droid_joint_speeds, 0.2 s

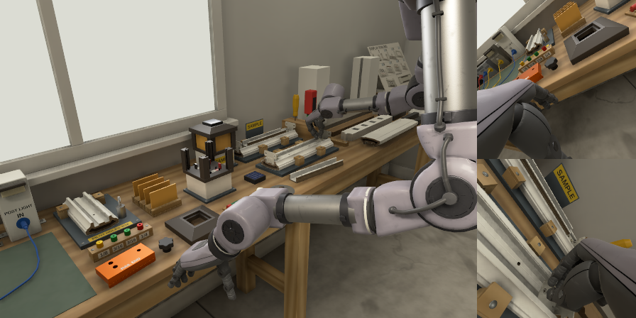R joints -3 23 81 -10 -51 20, 433 -527 809, -14 -36 -92, 96 -28 -3, 1, tips 15 39 124, 21 55 125, 5 55 125, -11 40 61, -27 38 56. L joints -19 14 95 13 -38 2, 356 355 745, 0 0 -100, -100 0 0, 96, tips 15 12 123, 26 -105 124, 5 -106 125, -16 -106 122, -40 -102 103. Torso joints 548. Base. Camera -19 795 1264, 50 -78 -37, -85 -53 -4

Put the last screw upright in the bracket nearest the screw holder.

[0.02, -0.01, -0.05, -0.01, 0.04, 0.00, 1.00, 0.000, 0.000, 0.000, 0.000, 0.000, 0.000, 0.000, 0.000, 0.000, 0.000, 0.000, 0.000, 0.000, 0.000, 0.000, 0.00, 0.00, 0.00, 0.00, 0.00, 0.00, 0.00, 0.000, 0.000, 0.000, 0.000, 0.000, 0.000, 0.000, 0.000, 0.000, 0.000, 0.000, 0.000, 0.000, 0.000, 0.000, 0.000, 0.000, 0.000, 0.00]
